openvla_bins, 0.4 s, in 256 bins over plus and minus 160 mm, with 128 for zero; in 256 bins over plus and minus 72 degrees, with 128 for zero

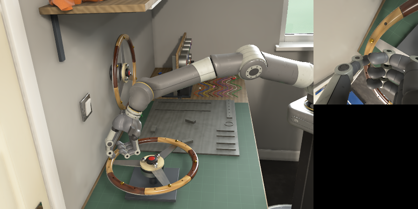R -169 192 1272, -44 87 25, 85 31 43, 0, tips 0 0 176, 30 14 132, 0 15 132, -30 14 133. Base. Camera 879, -6 -90 -43

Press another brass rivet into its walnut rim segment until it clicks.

156 160 62 129 108 112 0 128 128 128 128 128 128 128 128 128 128 128 128 128 128 128
